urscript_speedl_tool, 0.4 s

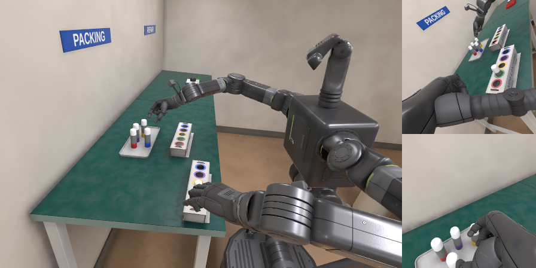R -186 425 928, -50 77 -41, -63 1 78, 29, tips 15 16 124, 15 77 125, 6 43 74, -10 41 66, -22 39 59. L 69 399 350, -15 97 19, 61 24 -75, 76, tips 116 9 52, 23 -81 105, 4 -84 112, -13 -79 106, -32 -103 103. Base. Camera 1366, 5 46 88, 99 -10 0

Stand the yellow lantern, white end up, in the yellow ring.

speedl(in_tool([-0.024, 0.158, 0.004, -0.16, 0.00, 0.20]), a=5) # right
rq_move(178) # right
set_thumb([0.000, 0.000, 0.000]) # right
set_index([0.000, 0.000, 0.000]) # right
set_middle([0.000, 0.000, 0.000]) # right
set_ring([0.000, 0.000, 0.000]) # right
set_little([0.000, 0.000, 0.000]) # right
speedl(in_tool([0.000, 0.000, 0.000, 0.00, 0.00, 0.00]), a=5) # left
rq_move(51) # left
set_thumb([0.000, 0.000, 0.000]) # left
set_index([0.000, 0.000, 0.000]) # left
set_middle([0.000, 0.000, 0.000]) # left
set_ring([0.000, 0.000, 0.000]) # left
set_little([0.000, 0.000, 0.000]) # left
set_base([0.000, 0.000, 0.000])
